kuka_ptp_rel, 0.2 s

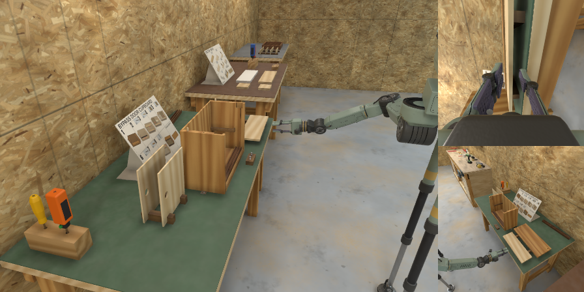R joints 82 89 -118 86 -108 -22 -73, 864 -319 38, 97 19 -12, -12 -2 -99, 32. Torso joints 606. Base. Camera 391 1267 731, 42 -79 -45, -89 -46 -2

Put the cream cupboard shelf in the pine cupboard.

PTP_REL {A1 -2.64, A2 -0.50, A3 0.33, A4 -2.70, A5 0.18, A6 0.26, A7 0.63}
